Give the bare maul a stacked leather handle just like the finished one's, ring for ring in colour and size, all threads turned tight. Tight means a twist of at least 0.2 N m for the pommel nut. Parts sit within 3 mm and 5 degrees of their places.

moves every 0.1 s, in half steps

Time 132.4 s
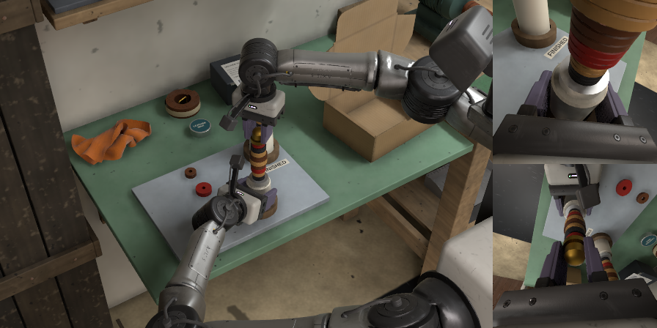C544 R504740522500600500414500551026e584700509 L506782525552535578583500445058e470755409

R502498501500612500500
R502498501500610500500
R500498500500610500500e497486493
R500498500500610500500
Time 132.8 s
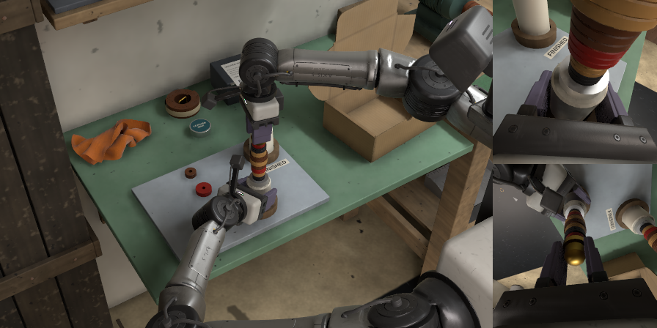C544 R504740523500600500477500597026e584698508 L506782525552535578583500445058e470755409

R500498500501610498500 L497500501501498498500
R500498500500610500500
R502498501500610500500
R502498501500610500500
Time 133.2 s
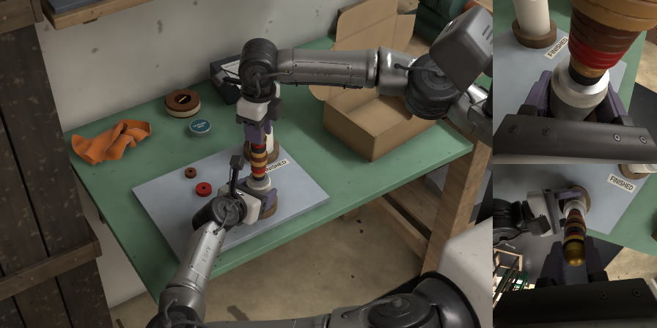C544 R504740522500600500546500589026e584697508 L506782525552534578583501445058e470755408

R500498500500612500500
R500498500501612498500
R500498500500610500500
R502498501500610500500
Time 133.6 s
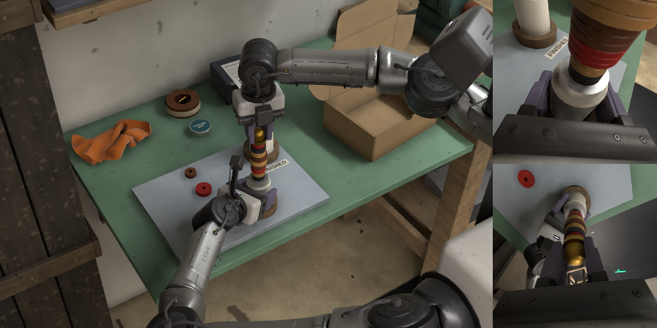C544 R504740522500600500598500518026e584695507 L505782525552534579584500445058e470755408

R500498500500610500500
R500498500500610500500
R500498500500610500500
R500498500500610500500
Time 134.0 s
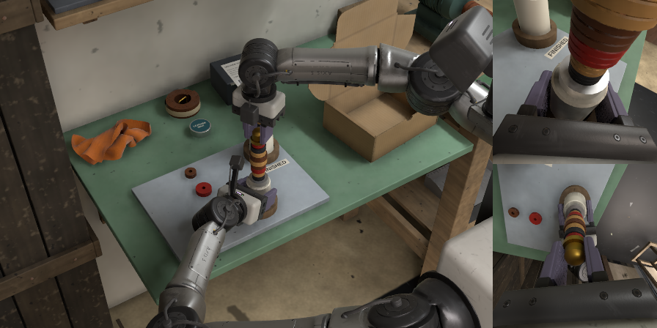C544 R504740523500600500581500441026e584694506 L505782525552534579584500445058e470755408

R500498500500610500500
R500498500500608500500e495486489
R500498500500592500500
R500498500500570500500
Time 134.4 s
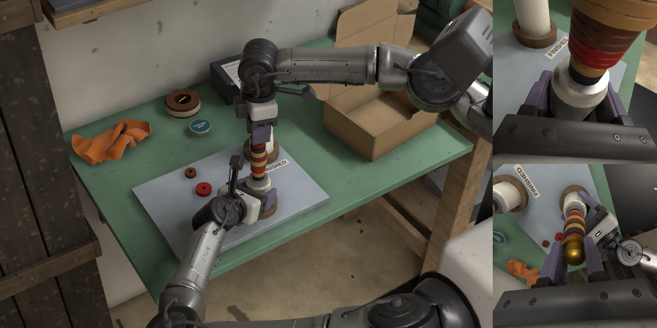C544 R504740522500600500519500402026e584692504 L505782525552534579584500445058e470755408

R500498500500540500500
R500498500500516500500
hold
hold
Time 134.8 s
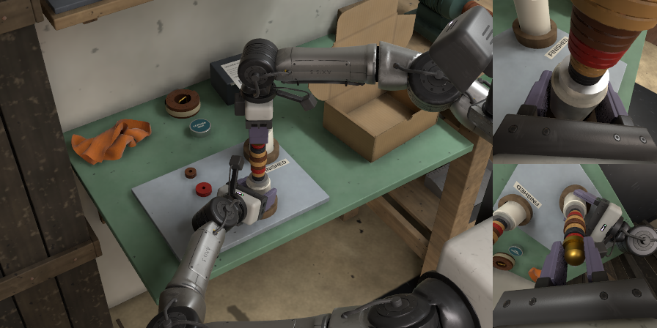C544 R504740522500600500500500400026e584691504 L505782525551534579584500445058e470755408

hold
hold
R501496503
hold
hold
R500496500 L500500500
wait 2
R500496500501496498511
R500496500501492498500
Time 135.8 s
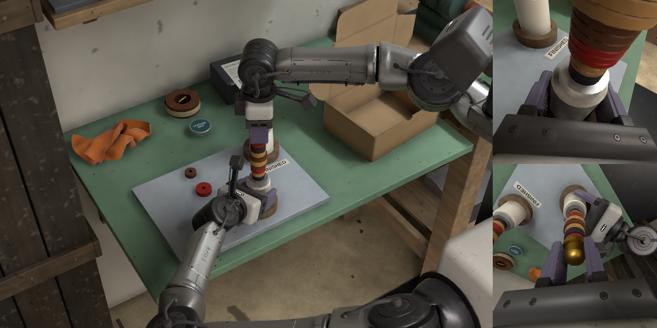C544 R504740522500600500502500400026e583691504 L505782525551534579584500445058e470755408

R499496502500484500500
R501498503500474500500
R501502498500456500500
R501502498500438500500
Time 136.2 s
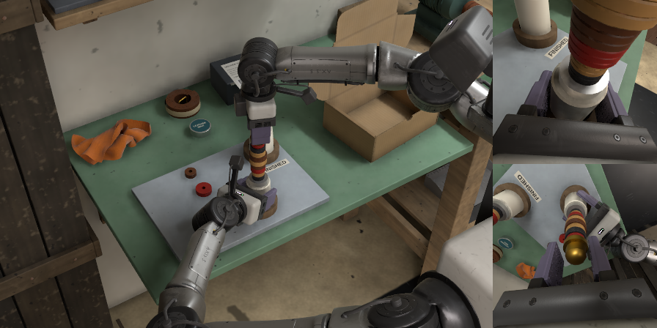C544 R504740523500600500521500402037e584692505 L505782525551534579584500445058e470755408

R500500500500416500500
R500500500500400500500
R500500500500392500500
R500500500501390498500
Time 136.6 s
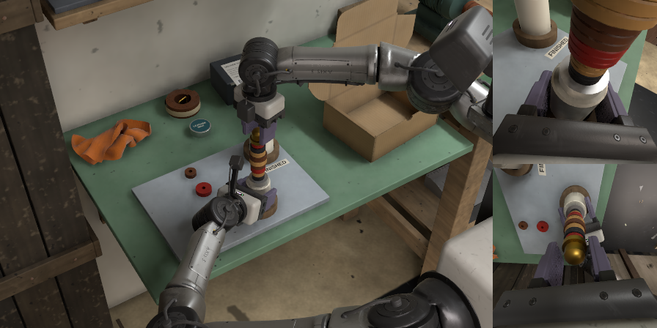C544 R504740523500600500578500438037e584693506 L505782525551534579584500445058e470755408

R498502499500390500500
R498502499500390500500
R500500500500390500500
R500498500500390500500
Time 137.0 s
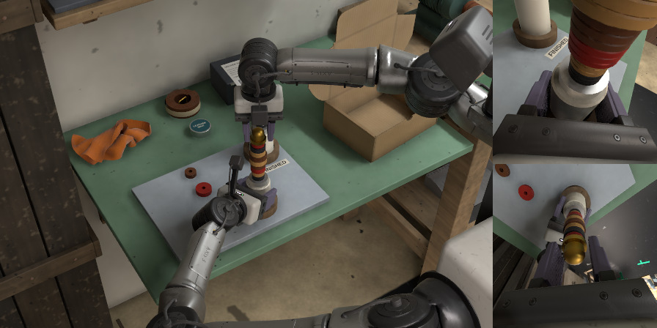C544 R504740523500600500599500514037e584695507 L505782525551534579584500445058e470755408

R500500500500390500500
R500500500500390500500
R502500501500390500500
R502500501500390500500
